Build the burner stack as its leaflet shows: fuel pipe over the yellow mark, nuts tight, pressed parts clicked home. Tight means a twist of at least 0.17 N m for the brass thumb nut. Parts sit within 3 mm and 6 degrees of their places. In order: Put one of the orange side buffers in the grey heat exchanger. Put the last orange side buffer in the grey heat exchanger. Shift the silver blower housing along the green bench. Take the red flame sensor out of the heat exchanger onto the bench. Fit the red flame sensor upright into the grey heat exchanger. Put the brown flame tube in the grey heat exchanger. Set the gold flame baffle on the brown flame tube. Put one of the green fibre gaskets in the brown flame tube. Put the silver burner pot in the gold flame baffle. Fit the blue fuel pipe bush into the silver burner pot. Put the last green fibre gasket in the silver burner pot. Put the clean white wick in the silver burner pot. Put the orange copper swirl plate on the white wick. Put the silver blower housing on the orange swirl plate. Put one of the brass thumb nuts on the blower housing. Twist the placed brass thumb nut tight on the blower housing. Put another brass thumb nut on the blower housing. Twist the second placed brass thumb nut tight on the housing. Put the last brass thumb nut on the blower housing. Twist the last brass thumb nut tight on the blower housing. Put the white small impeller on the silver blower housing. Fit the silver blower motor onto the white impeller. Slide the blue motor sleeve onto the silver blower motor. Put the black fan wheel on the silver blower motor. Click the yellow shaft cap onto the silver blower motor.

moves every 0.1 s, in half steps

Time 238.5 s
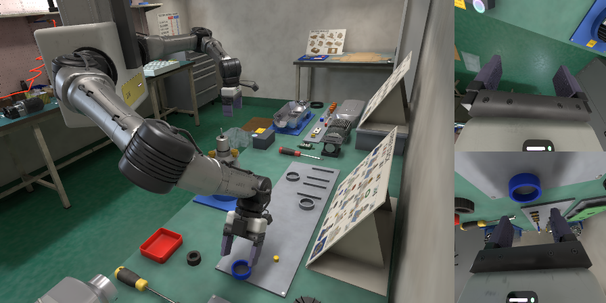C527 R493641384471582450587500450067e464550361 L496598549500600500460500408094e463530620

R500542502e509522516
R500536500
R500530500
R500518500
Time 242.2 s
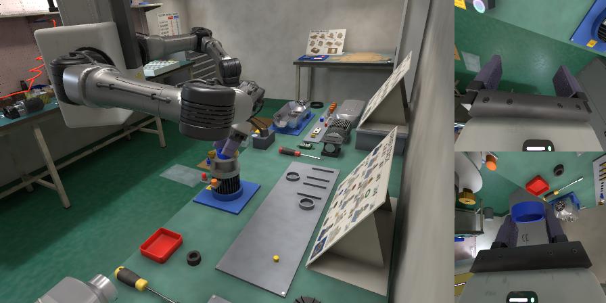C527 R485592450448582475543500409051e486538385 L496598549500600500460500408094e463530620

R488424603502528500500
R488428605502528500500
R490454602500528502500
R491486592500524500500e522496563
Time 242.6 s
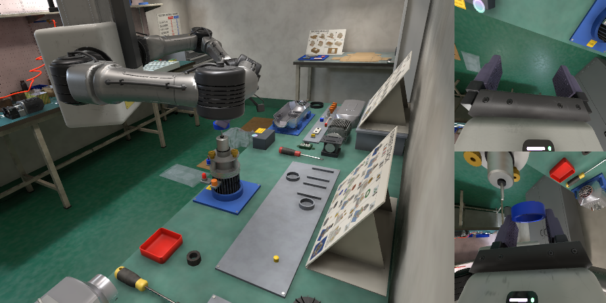C527 R483578471445582486524500403051e492534398 L496598549500600500460500408094e463530620

R492530558500516500500e511516540
R497556522502506500500e503528516
R500558502
R500540498
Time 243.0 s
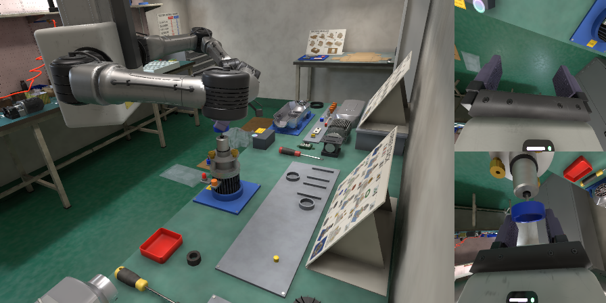C527 R482586479444582490517500401051e494538404 L495598549500600500460500408094e463530620

R500522500
hold
hold
hold
R500502500
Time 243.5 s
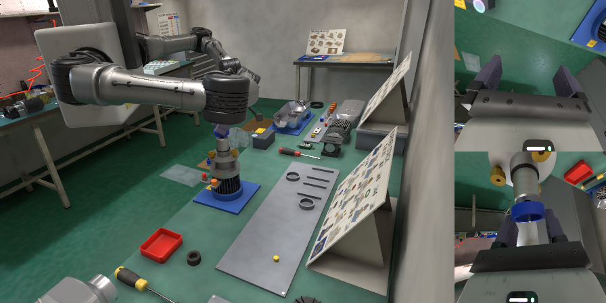C527 R482589479444582490517500402051e494540404 L496598549500600500460500408094e463530620

R500504498
R500508498
R500510500
R500512500
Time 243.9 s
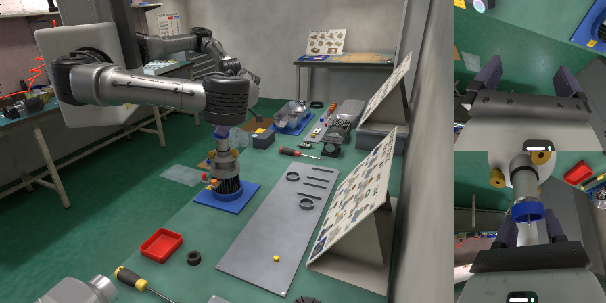C527 R482590478444582490517500402051e493540404 L496598549500600500460500408094e463530620

R500512500
R500512500
R500512500
R500512500
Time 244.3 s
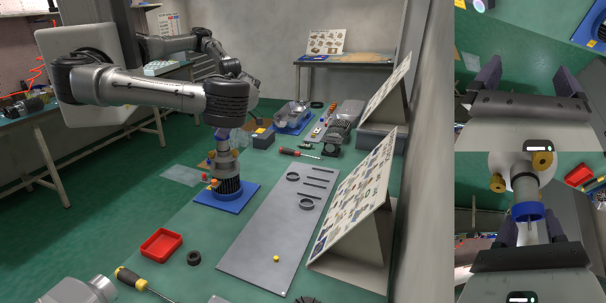C527 R482593479444582490517500402051e493542404 L496598549500600500460500408094e463530620

R500512500
R500512500
R500512500
R500510500
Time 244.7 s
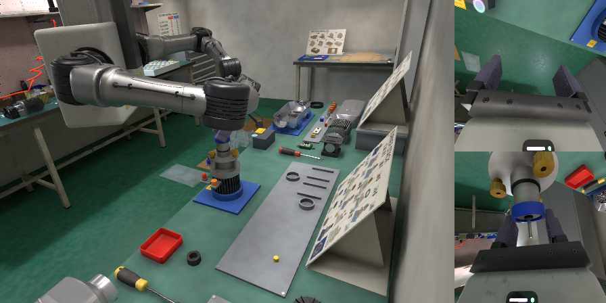C527 R482595479444582490517500402051e493543404 L496598549500600500460500408094e463530620

R500510500
R500512500
R500512500
R500510500
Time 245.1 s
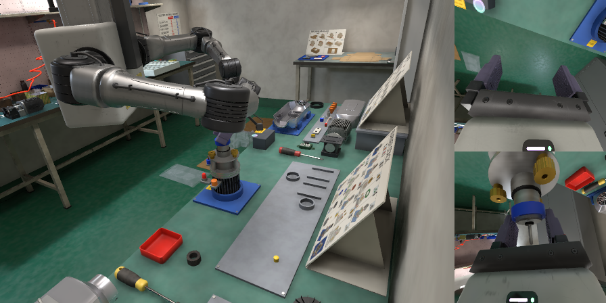C527 R482598479444582490517500402051e493545404 L496598549500600500460500408094e463530620

R500510500
R500512500
R500512500
R502512500
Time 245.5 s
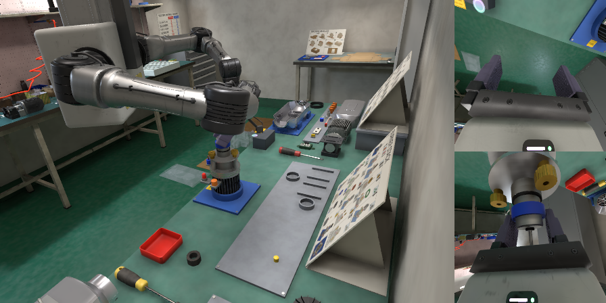C527 R482600479444582490517500402051e493546405 L496598549500600500460500408094e463530620

R502512500
R500512500
R500512500
R500508500
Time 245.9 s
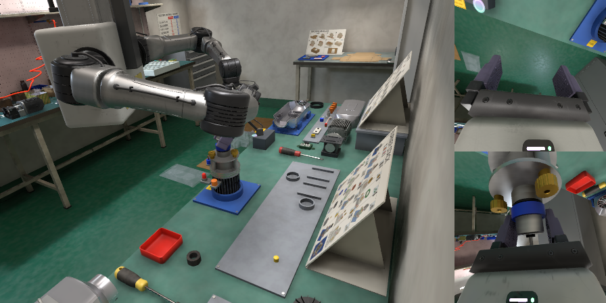C527 R482602479444582490517500402051e492547405 L496598549500600500460500408094e463530620

R500504500
hold
hold
R500502500500500500510
R500502500500500500507
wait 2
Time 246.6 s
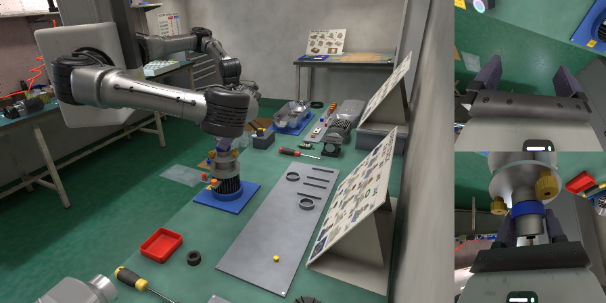C527 R482603479444582490517500401054e492548405 L496598549500600500460500408094e463530620

hold
hold
R500486500
R500462500
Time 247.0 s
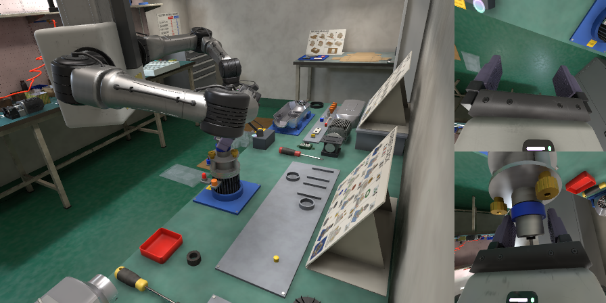C527 R482602479444582490517500402058e493547405 L495598549500600500460500408094e463530620

R500428500
R502398498e508436492
R509392480500500498500e501430472
R522408447502498494500
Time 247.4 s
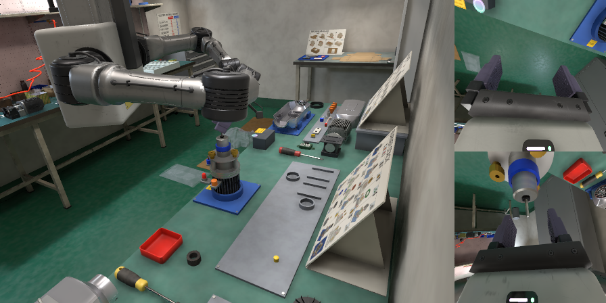C527 R483584477445583490517500401058e493536402 L496598549500600500460500408094e463530620

R531454415504496490500
R540510396503496486500
R544550390503496486474
R544562388503496486500
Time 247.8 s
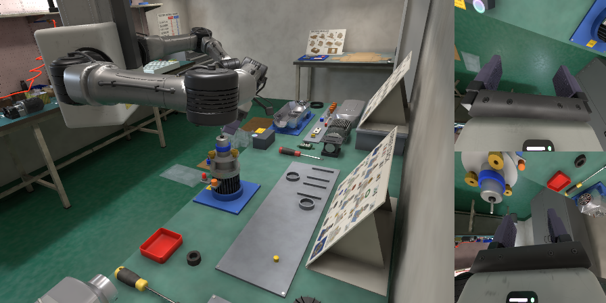C527 R491582458452587492520501402058e487534385 L496598549500600500460500408094e463530620

R544564388503496484500e451516424
R546566388503496484500e449510428
R546564390503494484500
R544564390503494484500
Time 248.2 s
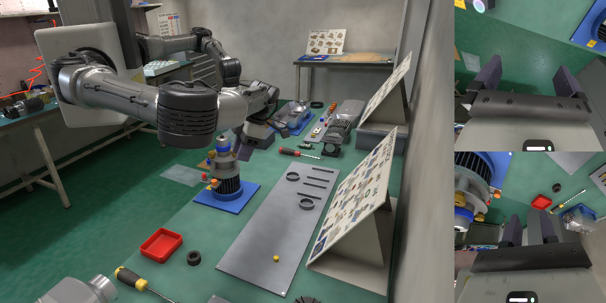C527 R500596435462592493523502403032e476537370 L496598549500600500460500408094e463530620

R544562390503496484500
R546564388503496484500
R546564388503496484500
R544564390503496484500e461514467
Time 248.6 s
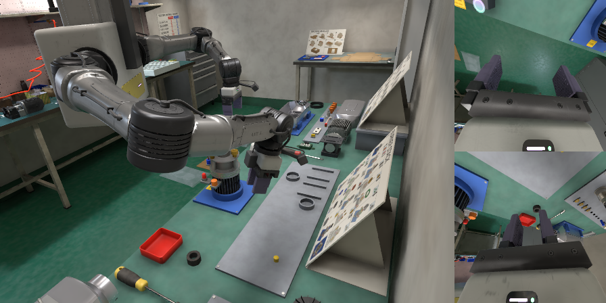C527 R509609412473596495526502404032e466541360 L496598549500600500460500408094e463530620

R544562392503496484500e469510475
R546562390503494484500
R546562390503494482500
R546564390503496482500
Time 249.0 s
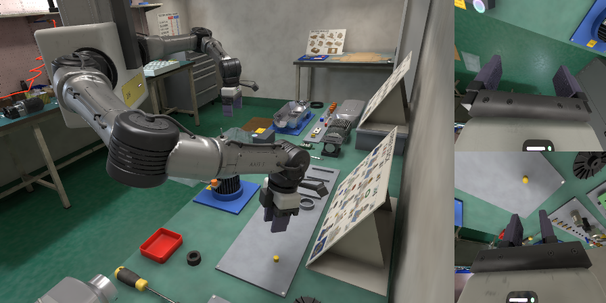C527 R518621389484599497530502405032e460544355 L496598549500600500460500408094e463530620

R546562392503496484500
R546560394503496484500
R541554404503496484500
R533548421503498486500e506524512
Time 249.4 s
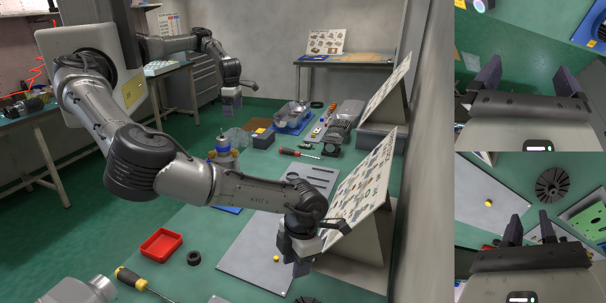C527 R527634367494600499533501406032e458550355 L496598549500600500460500408094e463530620

R528536441502498490500e513518516
R523526459502498492500
R513516478
R506506490
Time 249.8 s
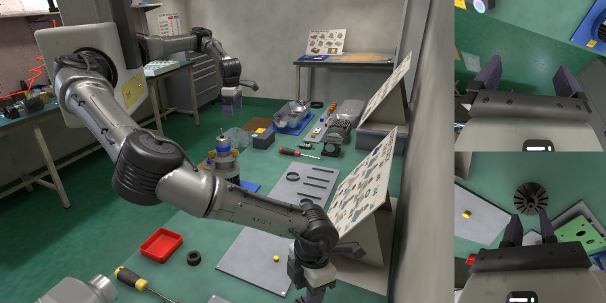C527 R531639357500600500534500406032e460554358 L496598549500600500460500408094e463530620

hold
hold
hold
R500522504
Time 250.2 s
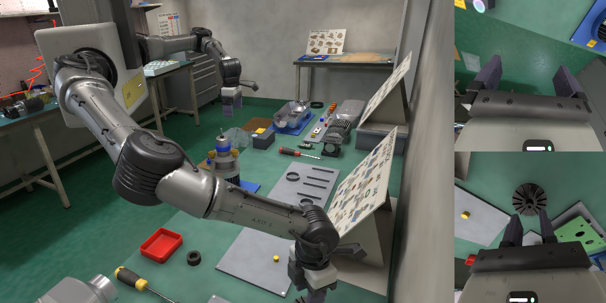C527 R531640357500600500534500406032e460554358 L496598549500600500460500408094e463530620

R502542504
R500550506
R502542504
R502536500
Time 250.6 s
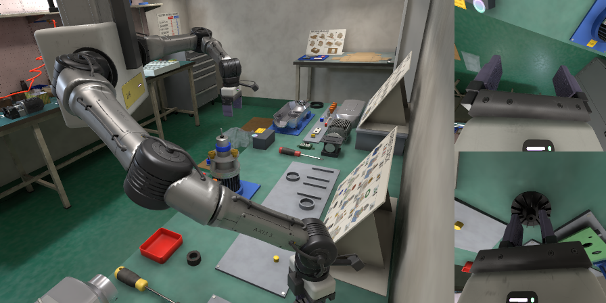C527 R532649358500600500534500406032e462559362 L495598549500600500460500408094e463530620

R500530500
R500518500
hold
hold
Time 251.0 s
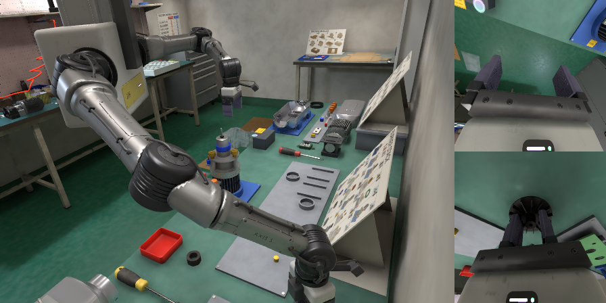C527 R532652358500600500534500406032e463562365 L496598549500600500460500408094e463530620

R500500500500500500468
hold
hold
hold
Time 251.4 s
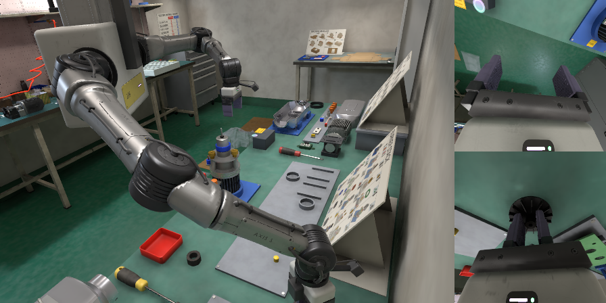C527 R532652358500600500534500406019e463562365 L496598549500600500460500408094e463530620

hold
hold
hold
hold
R500474500
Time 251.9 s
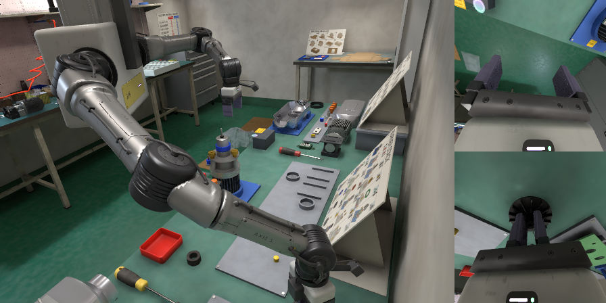C527 R532652358500600500534500406016e463562365 L496598549500600500460500408094e463530620

R498448506
R489422528e476442455
R478414559e470436453
R465418589e472442459
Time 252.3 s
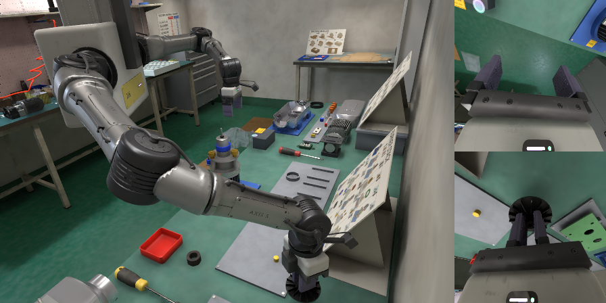C527 R529636366501600500534500406016e459552357 L496598549500600500460500408094e463530620

R460430606
R456436614
R458438616
R458440616
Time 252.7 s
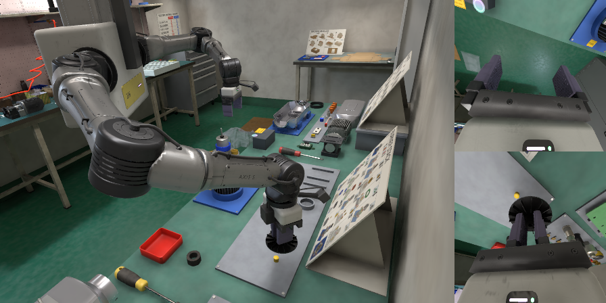C527 R520623389500600500534500406016e455545352 L495598549500600500460500408094e463530620

R458440616
R456438616e518482509
R456438616e529482517
R458440616e537486525
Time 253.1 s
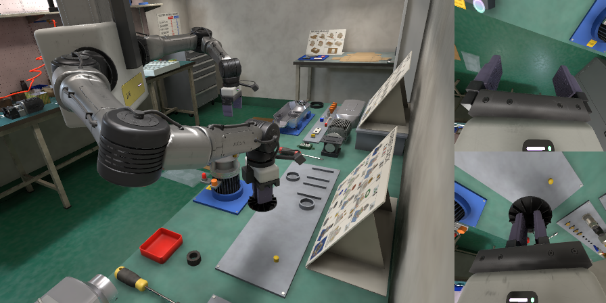C527 R511610412500600500534500406016e458541353 L496598549500600500460500408094e463530620

R456442616e543486530
R456440618500500500500
R456440616
R458438616
